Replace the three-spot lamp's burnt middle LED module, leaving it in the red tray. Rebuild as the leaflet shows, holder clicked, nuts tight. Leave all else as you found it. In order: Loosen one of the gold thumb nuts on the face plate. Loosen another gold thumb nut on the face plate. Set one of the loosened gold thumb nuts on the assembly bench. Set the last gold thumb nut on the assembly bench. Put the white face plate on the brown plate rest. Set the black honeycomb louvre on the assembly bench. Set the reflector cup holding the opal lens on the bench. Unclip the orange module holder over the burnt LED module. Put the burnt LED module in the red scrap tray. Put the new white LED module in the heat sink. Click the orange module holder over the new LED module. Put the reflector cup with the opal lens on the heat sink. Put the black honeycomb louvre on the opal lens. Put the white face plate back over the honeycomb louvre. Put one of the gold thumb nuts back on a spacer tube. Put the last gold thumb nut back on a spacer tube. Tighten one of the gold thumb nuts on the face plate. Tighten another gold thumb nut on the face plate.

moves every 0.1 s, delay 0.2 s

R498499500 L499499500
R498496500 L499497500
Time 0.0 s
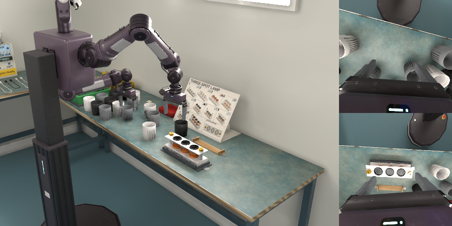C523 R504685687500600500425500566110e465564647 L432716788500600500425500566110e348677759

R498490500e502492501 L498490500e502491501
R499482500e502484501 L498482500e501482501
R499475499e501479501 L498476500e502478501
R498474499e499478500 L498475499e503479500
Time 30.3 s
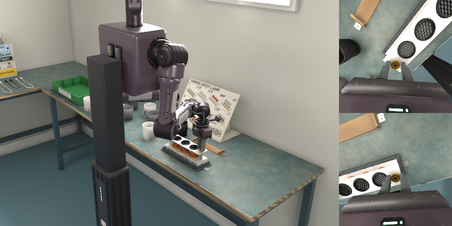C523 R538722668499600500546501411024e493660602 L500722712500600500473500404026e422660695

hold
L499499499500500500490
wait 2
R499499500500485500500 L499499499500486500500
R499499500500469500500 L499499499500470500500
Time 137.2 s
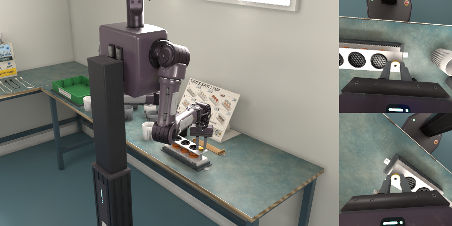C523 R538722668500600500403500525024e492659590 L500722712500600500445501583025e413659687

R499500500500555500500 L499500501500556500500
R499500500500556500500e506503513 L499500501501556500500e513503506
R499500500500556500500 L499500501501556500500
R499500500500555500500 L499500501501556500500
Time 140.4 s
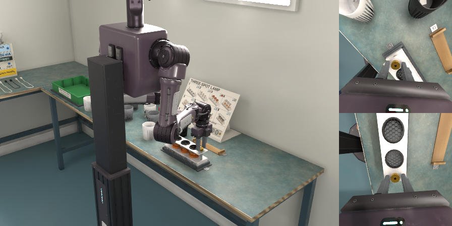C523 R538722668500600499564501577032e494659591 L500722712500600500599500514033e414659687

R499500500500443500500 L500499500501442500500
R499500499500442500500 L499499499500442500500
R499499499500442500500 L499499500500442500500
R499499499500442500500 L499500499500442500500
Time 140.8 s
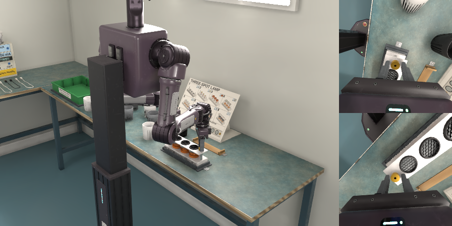C523 R538722668501600500481500598032e493659590 L500722712500600500552500586033e413659687

R499500500500442500500 L499500500500443500500
R499500500500442500500 L499500500500442500500
R499499500500442500500 L499499499500442500500e511502505
R499499499500443500500 L499499499500442501500
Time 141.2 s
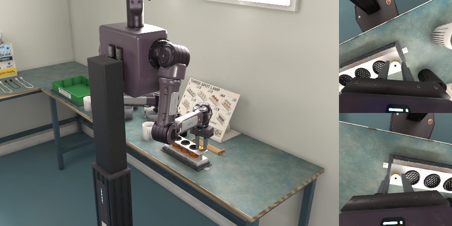C523 R538722668501600500412500547032e493659591 L500722712500600500467501594033e414659687

R500500499500443500500e507503514 L500500499500442501500
R499500499499442500500 L500500500500442500500
R499499500500442500500 L499499500500442500500
R499499500500442500500 L499499499500443500500e511500501
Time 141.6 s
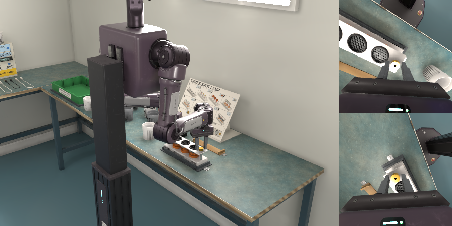C523 R538722668500600501408500461032e495660595 L500722712500600500406500533033e419660689

R499500500500442500500e504500506 L499500499500443500500e506500501
R499500499500442500500e498499502 L499500500500442500500e502500501
R497500499500442500500e497499502 L498499500500442500500e501500502
R499499499500442500500e500499502 L498499500500442500500e500499501
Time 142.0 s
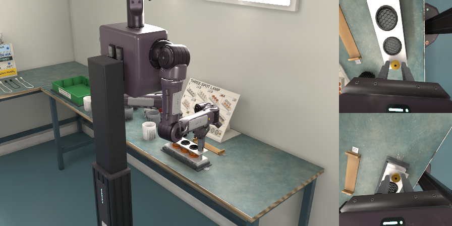C523 R538722668500600501472501404032e498661599 L500722712500600500415500448033e423661689

R500499499500442500500e500499502 L500499500500441500500e501499500
R500499500500442500500e500500501 L500500499500442500500e501500500
R499500500500441500500e500500500 L499500499500442500500e501500500
R498500499500444500484e502500501 L499499499500444500484e502500500
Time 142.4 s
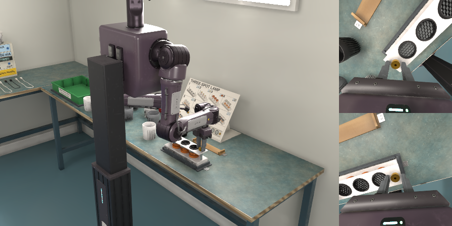C523 R538722668499600500557500418032e497660599 L500722712500600500487500401033e423660689

R499499499500455500500 L499499500500455500500
R500499500500469500500e502500502 L499500500500469500500e503500500
R500500500500484500500 L499500500500484500500
hold
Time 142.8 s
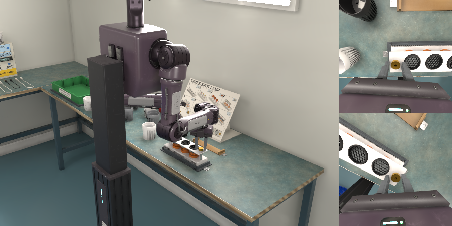C523 R538722668500600499599500484032e498660600 L500722712500600500562500422033e424661689

hold
R499499499
hold
hold
R499499499500514500500 L499500500500514500500
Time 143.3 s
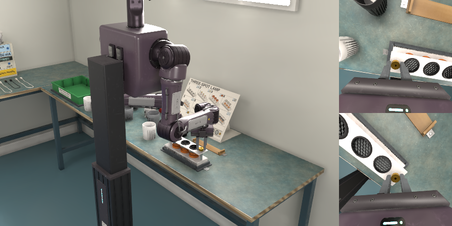C523 R538722668499600499600501498024e498660600 L500722712500600499573500431025e424661689

R499499499500530500500 L499500500501530500500
R499499499500543500500 L499500500501543500500
R499499499500552499500 L499500500500551500500
R499499499500555499500 L499500500500555500500
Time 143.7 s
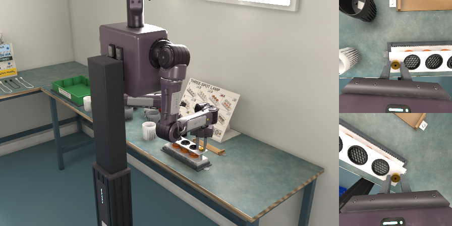C523 R538722668499600500595501469024e496660599 L500722712500600500549500413025e422660689

R499499499500556500500 L498500500500557500500
R499499499500557500500 L499500500500557500500
R499499500500557500500 L499500500500557500500
R499499500500556500500 L499500500500557500500
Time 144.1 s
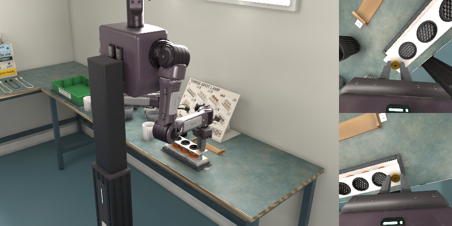C523 R538722668499600500551500414024e493660595 L500722712500600500479500402025e418660689

R499499500500556500500 L499500500500556500500
R499499500499557500500 L499500500500556500500
R499499500499556500500 L499500500500556500500
R499499500500555500500 L499500500500556500500
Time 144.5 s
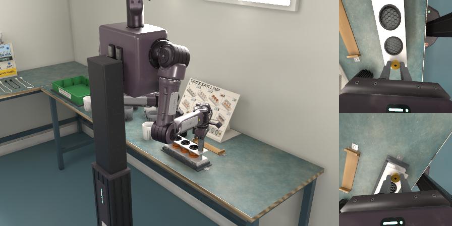C523 R538722668500600501457500410024e492659592 L500722712500600500408500461025e414659688

R499499500500556500500 L498500500500556500500
R499499500500556500500 L498500500500556500500
R499499500500555500500 L499500500500556500500
R499499500500555500500 L499500500500555500500
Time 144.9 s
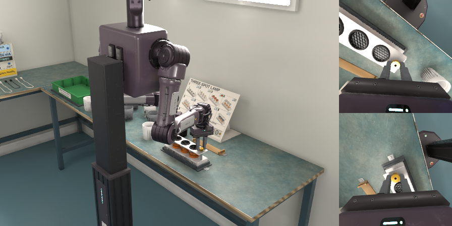C523 R538722668500600500404500473024e492659590 L500722712500600500410500545025e413659688

R499499500500555500500 L499500500500555500500
R499499500500555500500 L499500500500555500500
R499499500500556500500 L499500500500555500500
R499499500500556500500e506503512 L499500500500556500500
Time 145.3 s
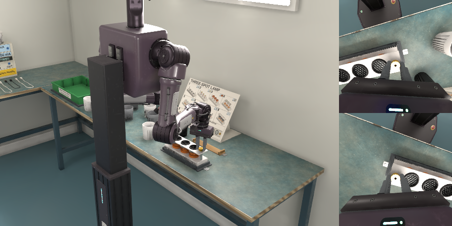C523 R538722668500600500416500554024e493659591 L500722712500600500474500597025e414659688

R499499500500555500500 L499500500500556500500e513502504
R499499500500555500500 L499500500500555500500
R499500500500555500500 L499500500500555500500
R500500500500556500500 L499500500500555500500
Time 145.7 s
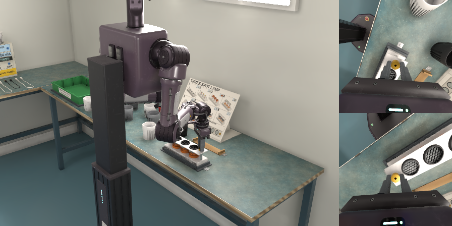C523 R538722668500600500475500597024e495660595 L500722712500600500547500588025e418660689

R500500500500556500500e503501510 L499500501500556500500e510501505
R500500500500555500500e501500504 L499500501500556500500e505500503
R499500500500555500500e501500501 L499500500500555500500e502500502
R499500500500556500500e501500501 L499500500501555500500e501500502
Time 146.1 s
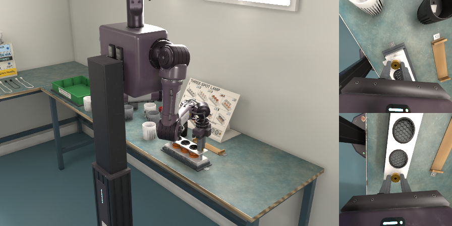C523 R538722668500600500565500576024e496660600 L500722712500600499599500512025e422661691

R499500500500556500500e501500502 L499500500500555500500e500500501
R499500500500556500500e500500502 L499500500500556500500e501500501
R499500500500556500500e500500501 L499500500500556500500e501500502
R499500500500555500500e500500501 L499500500500555500500e500500501
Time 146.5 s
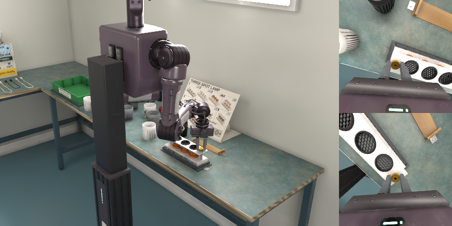C523 R538722668500600500600500501024e496660600 L500722712500600500575500434025e423661691

R499500500500554500500e500500503 L499500501500554500500e500500502
R499500500500547500500 L499500501500547500500
R499500500500536500510e501500503 L499500501500536500510e501500503
R499500500500520500508 L499500501500520500508
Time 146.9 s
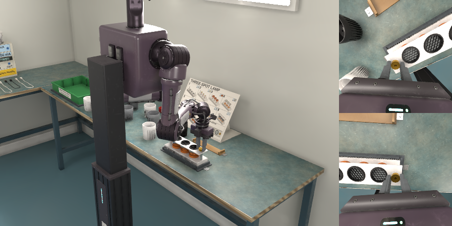C523 R538722668499600500569500428024e496660600 L500722712500600500502500400025e423661692

hold
hold
R499500500500495500500 L499500499500495500500
R499499500500476500500 L500499499500475500500
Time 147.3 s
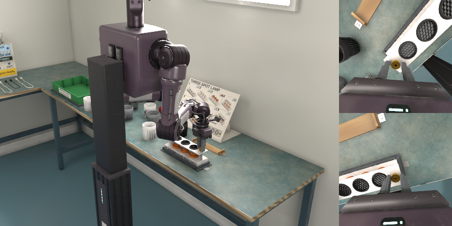C523 R538722668499600500548500412030e496660601 L500723713500600500477500403035e423661692

R500499499500455500500 L499499498500455500500
R500499498500446500500 L499499498501447500500
R499499499501445500500 L499499499501446500500
R499499499501446500500 L500499500500446499500
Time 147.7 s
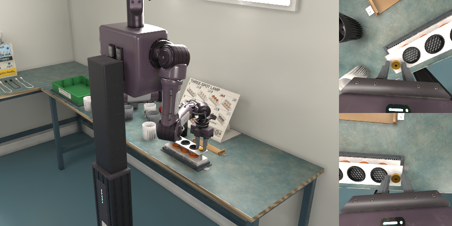C523 R538723669499600499582500443032e496660598 L500723712499600499523500403033e421660690

R500499499500446500500 L500500500500445499500
R500499500500446500500 L500500499501445500500
R500500500501446500500 L499499499501446500500
R499500499501446500500 L499499500500446500500
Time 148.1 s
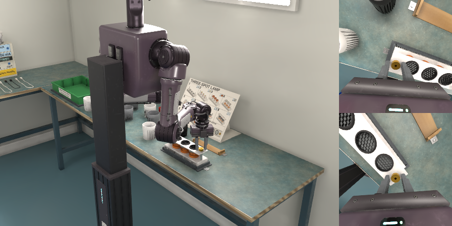C523 R538722668500600499597500523032e495660594 L500723712500600499588500452033e417660688

R499499499500445500500 L499499499500446500500
R499499499500445500500 L499499499500446500500
R500499500500446500500 L499500500501446500500
R499500500500446501500 L500500499501445500500
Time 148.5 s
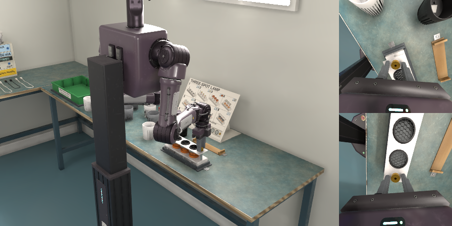C523 R538722668501600499547500588032e494659591 L500722712500600499595500533033e414659687

R499500499500446501500 L500500500500445500500
R499500499500446500500 L499499500500446500500
R499499500500445500500 L499499499500446500500
R499499499500445500500 L499499500500445500500
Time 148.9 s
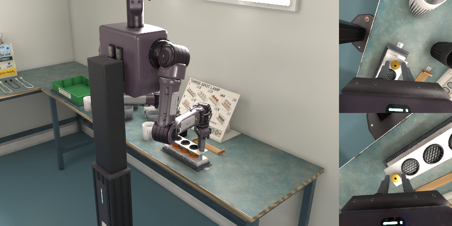C523 R538722668500600500467500594032e492659591 L500723713500600500539500592033e413659687

R499499499500446500500 L499500499500445500500
R499500500500446500500 L499500499500446500500
R499500500500446501500e504503512 L499500499500446500500e512502504
R500499500500446501500 L500499499500446500500
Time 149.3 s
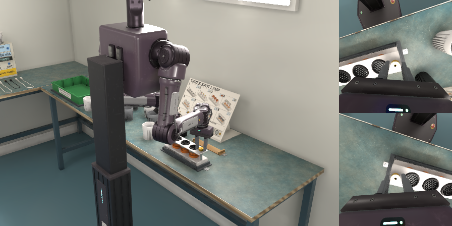C523 R538722668501600500408501538032e493659591 L500723712500600500457500590033e414659688

R500499500500445500500 L500499500500445500500
R499499499500445500500 L499500500500445501500
R498500499500446500500 L499500499500446501500
R499500500500446500500 L499499499500446500500
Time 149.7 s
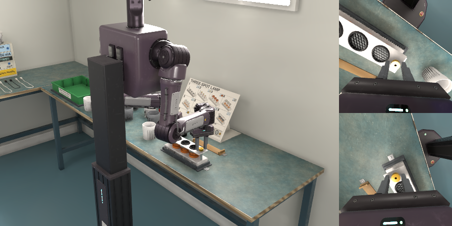C523 R538722668500600500410500457032e495660595 L500722712501600500404501528033e419660688

R499500499500445500500e504501508 L499499499500446500500e506500500
R499499499500445501500e497500505 L499500500500445500500e500500502
R498499499500448500484e496500502 L498500500500447500484e499500502
R498499500500459500500e499500501 L498499500500458500500e500500501
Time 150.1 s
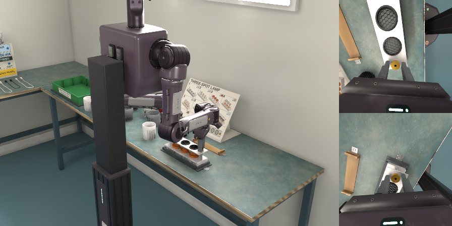C523 R538722668500600500472500404032e499660598 L500722712500600500414500448033e424661688

R499499499500471500500 L499499500500472500500
R500500500500485500500 L500499500500485500500
hold
hold
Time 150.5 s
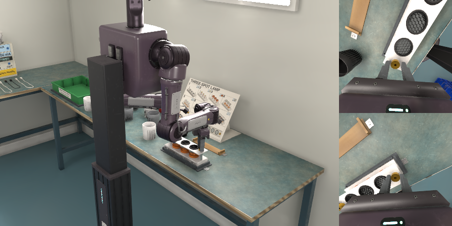C523 R537722668499600500527500404024e498660599 L500722712500600500455500411030e423661689

hold
R500500500500500500490
L500500499500500500490
hold
hold
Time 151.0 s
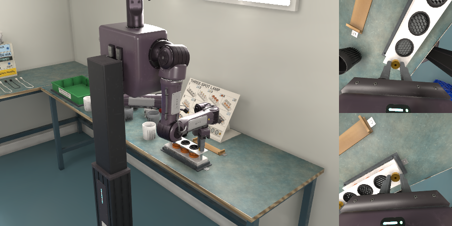C523 R537722668499600500529500404024e498661600 L500722712500600500457500410025e424661689

R500500500500515500500 L500500499500514500500
R500500500500531499500 L500500500500530500500
R500500500500543499500 L500500500500543500500
R500500500500552500500 L500500500500551500500
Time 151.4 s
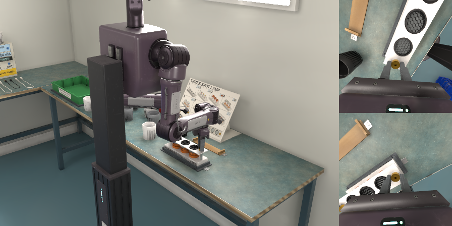C523 R537722668499600500514500401024e497660600 L500722712500600500444500417024e423661689

R500500500500556500500 L500500500500554500500
R500500500500555500500 L500500500500554500500
R500500500500555500500 L500500500500555500500
R500500500500555500500 L500500499500555500500
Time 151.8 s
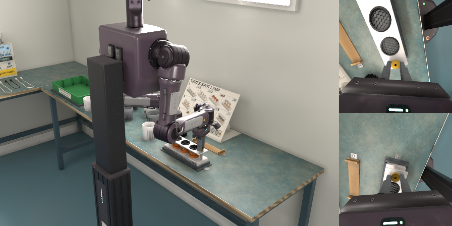C523 R538722669500600500440500420024e495660595 L500722712500600500402500480024e419660689

R500500500500555500500 L500500499500554500500
R500500500500556500500 L500500499500554500500
R500500500500556500500 L500500499500555500500
R500500500500555500500 L499500499500555500500
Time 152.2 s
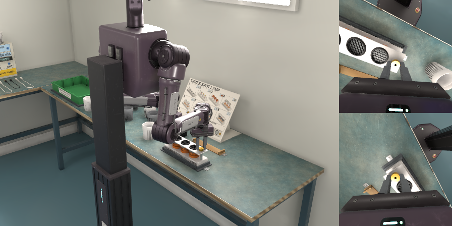C523 R538722669500600500400500492024e493659592 L500722712500600500420500559024e415660688

R500500499500555500500 L499500499500555500500
R500500499500555500500 L499500499500555500500
R500500499500555500500 L499500499500554500500
R500500499500556500500 L499500499500554500500
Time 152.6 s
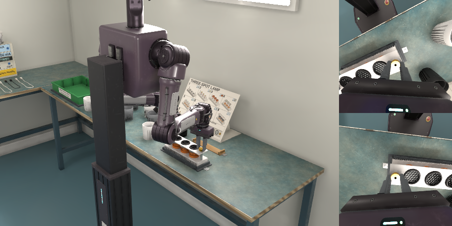C523 R538722669500600500429500570024e492659591 L500722712500600500491500600024e414659688

R499500499500556500500 L499500499500555500500
R499500499500555500500 L499500500500555500500
R499500499500555500500 L499500500500554500500
R499500499500555500500 L498500500500554500500
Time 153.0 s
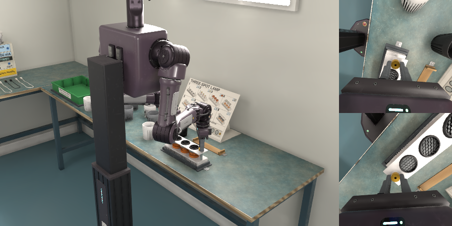C523 R538722668500600500506500600024e493659592 L500722712500600500568500573024e414659688

R499500499499555500500 L498500500500555500500
R499499500499556500500 L498500500500555500500
R498499500500556500500 L498500500500555500500
R498499500500556500500 L498500501500555500500
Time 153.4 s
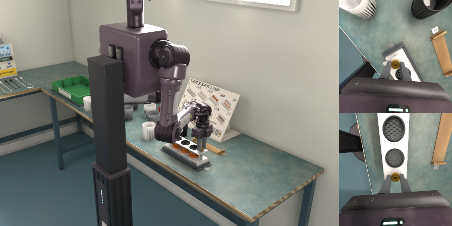C523 R538722668500600499578501562024e494660594 L500723712500600500600500498024e417660689

R498499500500556500500 L498500501500555500500
R499499500500555499500e503501509 L498500500500554500500e508501507
R499499501499548499500e503500504 L498500500500548500500e504500504
R499500500499537500500e502500501 L498500501501536500500e502500501
